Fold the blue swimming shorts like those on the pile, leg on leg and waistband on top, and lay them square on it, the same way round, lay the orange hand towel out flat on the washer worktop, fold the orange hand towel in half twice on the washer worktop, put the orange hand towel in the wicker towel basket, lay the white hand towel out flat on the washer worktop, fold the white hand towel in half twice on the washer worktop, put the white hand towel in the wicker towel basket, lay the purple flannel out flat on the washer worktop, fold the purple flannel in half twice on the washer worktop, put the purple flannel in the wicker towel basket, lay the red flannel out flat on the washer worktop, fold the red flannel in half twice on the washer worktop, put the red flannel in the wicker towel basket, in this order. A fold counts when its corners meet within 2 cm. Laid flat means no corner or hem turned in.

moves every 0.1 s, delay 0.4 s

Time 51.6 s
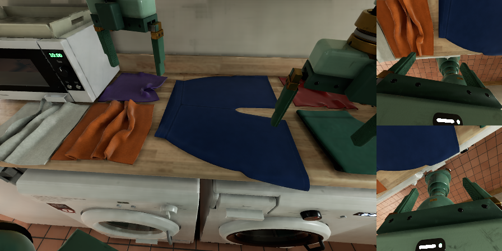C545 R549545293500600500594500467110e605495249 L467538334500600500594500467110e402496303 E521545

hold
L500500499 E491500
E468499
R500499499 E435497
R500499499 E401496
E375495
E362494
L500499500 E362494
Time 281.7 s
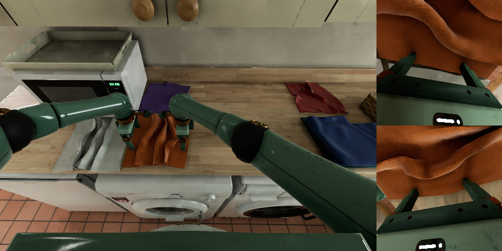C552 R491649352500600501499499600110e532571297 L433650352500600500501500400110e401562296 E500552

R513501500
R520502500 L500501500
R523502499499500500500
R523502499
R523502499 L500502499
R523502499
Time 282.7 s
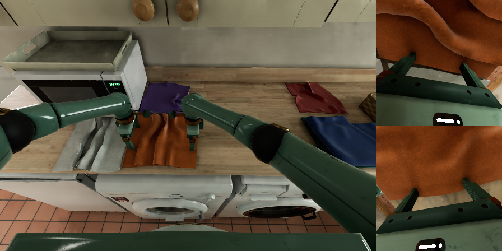C552 R503649352500600501499499600110e549576299 L433650352500600500501500400110e401562296 E500552

R523502499
R523502499
R523502499
R523503499
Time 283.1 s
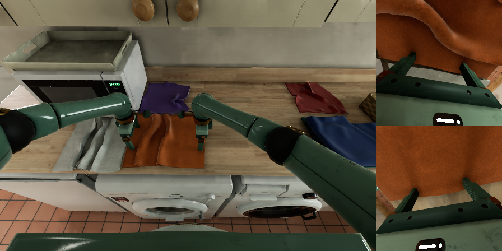C552 R511649353500600501499499600110e556577299 L433650352500600500501500400110e401562296 E500552

R523502499
R523502499
R523502499
R523502499
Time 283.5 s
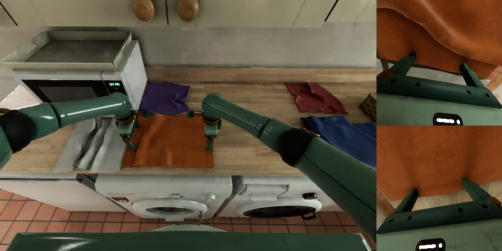C552 R520648353500600501499499600110e564578298 L433650352500600500501500400110e401562295 E500552

R523503499
R518502499
R510502499
hold
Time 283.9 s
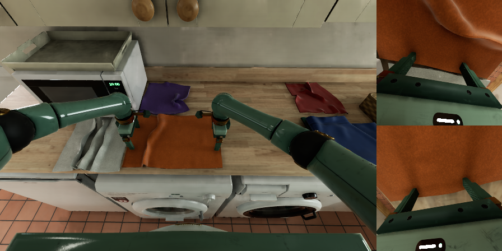C552 R530648353500600501499499600110e573578296 L433650352500600500501500400110e401562295 E500552

hold
hold
R503502499
R506503499
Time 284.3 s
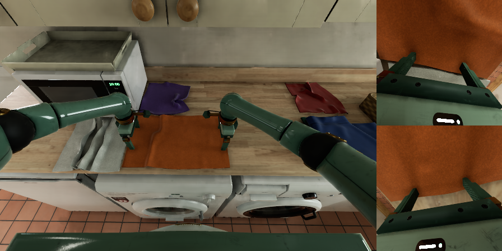C552 R536648353500600501499499600110e576578295 L433650352500600500501500400110e401562296 E500552

R510503499
R512502499 L500502500
R512503499
R512503499
R513503499
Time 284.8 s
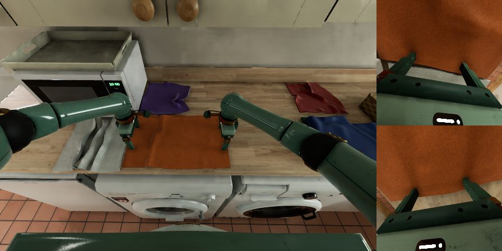C552 R537648353500600501499499600110e577578295 L433650352500600500501500400110e402562296 E500552

R514503499
R514503499 L499503499
hold
hold
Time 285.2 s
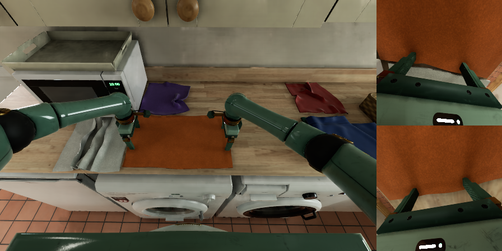C552 R541648353500600501499499600110e580578294 L433650352500600500501500400110e402562296 E500552

hold
R503497499499501499500 L499497499
R502491500498501499490 L499491499500500501490
R498486500499501499490 L500485499500500501490
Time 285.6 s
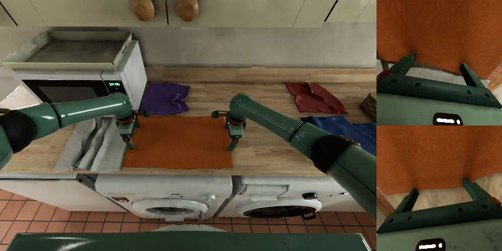C552 R544648353499600501498499600110e582578293 L433650352500600500501500400110e402562296 E500552

R493483500499501500480 L501482499500500500470
R490485500 L502485497
R488488500500500500492 L504488498500500500484
R489492500 L504492498
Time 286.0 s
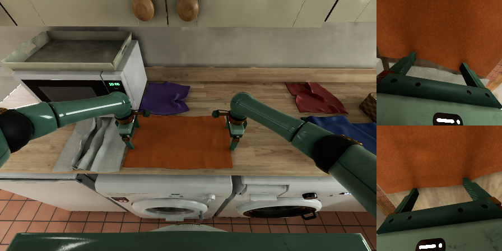C552 R544646353500600500499500600100e582577294 L433648351500600500501500400100e400560295 E500552

R491495500 L504494498
hold
hold
hold
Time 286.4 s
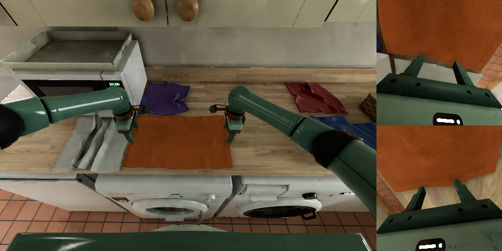C552 R540640353500600499500501600072e581575295 L434642351500600500501500400072e398557295 E500552

hold
hold
hold
hold
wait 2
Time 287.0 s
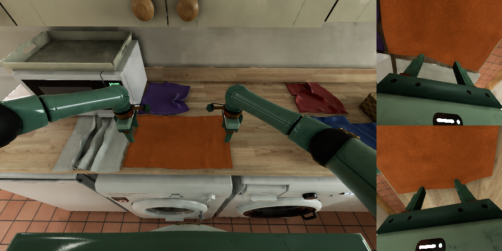C552 R538640353500600499500501600072e580575296 L435641350500600500501500400072e398556295 E500552

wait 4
R499503499 L501503500
R497507499 L503507499
R496511499 L504511499
R496512500 L504514500
R496512500500499500500 L504513500499500500500
R498510499 L504510499
R498507499 L503508499
R498505499 L502505499
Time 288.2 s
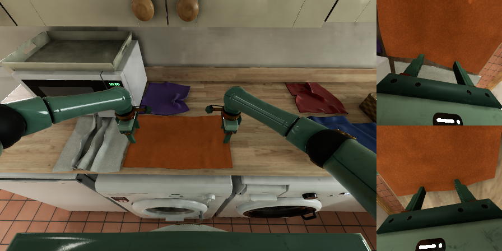C552 R537643353500600499500501600072e578576296 L436644350500600500501500400072e400559296 E500552

L501502500
hold
hold
hold
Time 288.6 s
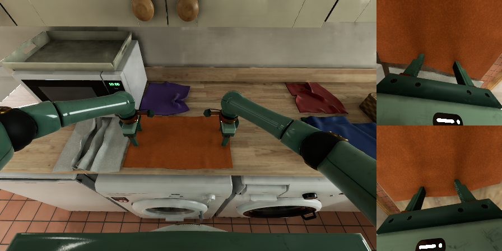C552 R536647353500600499499501600072e576578295 L437649350500600499501499400072e403562296 E500552

hold
hold
hold
L499499499
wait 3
R500501500 L501500500
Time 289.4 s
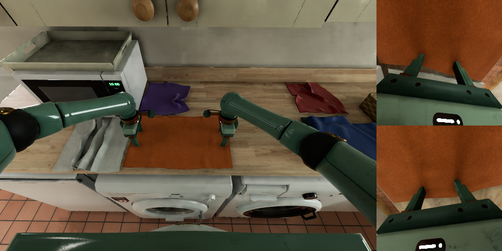C552 R536648353500600499499501600072e576578295 L438649350500600499501499400072e403562296 E500552

R500502500 L501502500
R500502499 L500503499
R500502499 L500502499
R500503499 L500503499
hold
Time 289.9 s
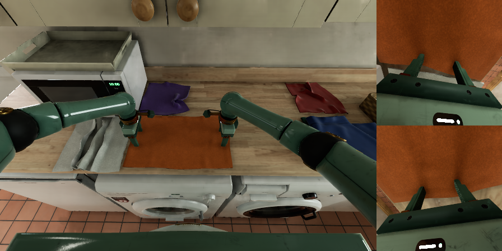C552 R536648353500600499499501600072e575578295 L437649350500600499501499400072e403562296 E500552

hold
hold
R500502499500500500490 L500502499500499499490
hold
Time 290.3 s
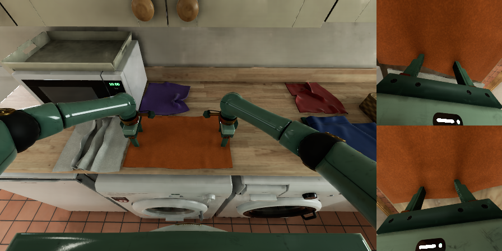C552 R536648353500600500499500600072e575578295 L438650350500600500501500400072e403562296 E500552

L499503499499500500500
R500503499
R500503499499500500490 L500502499500500500490
L500503500500500500500
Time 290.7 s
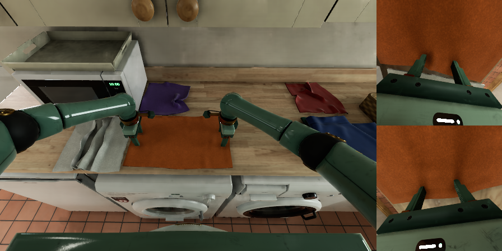C552 R536648353500600500499500600062e576578295 L438650350501600500502500400062e403562296 E500552

hold
L500502499
R500502499
hold
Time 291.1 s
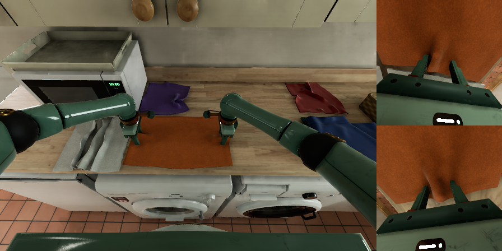C552 R536648353500600500499500600052e576578295 L438650350500600500501500400053e403562296 E500552

R500503499499500500490 L500503499499500500490
hold
hold
R500502499
R500502499500500500490 L499502499500500500490
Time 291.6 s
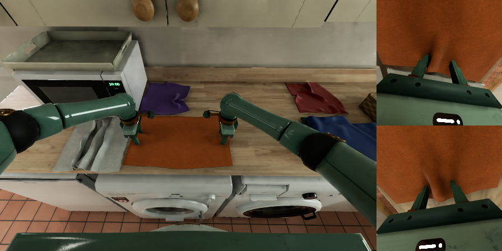C552 R536648353500600500499500600043e575578295 L438650350500600500501500400045e403562296 E500552

hold
R501503499 L499503499
R501503499499500500500
R501502499499500500490 L500503499499500500490
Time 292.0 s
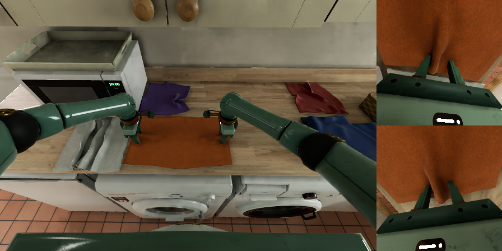C552 R536648353500600500499500600033e575578295 L438650350500600500501500400033e403562296 E500552

hold
R500503499
hold
R500503499499500500490 L500503499500500500490
hold
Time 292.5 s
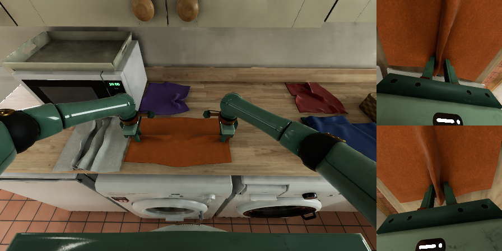C552 R536648353500600500499500600023e576578295 L438650350501600500501500400023e403562296 E500552

hold
R501502499500500500497
R501502499500500500493 L499503499499500500493
R501503499500500500494 L499503499499500500493
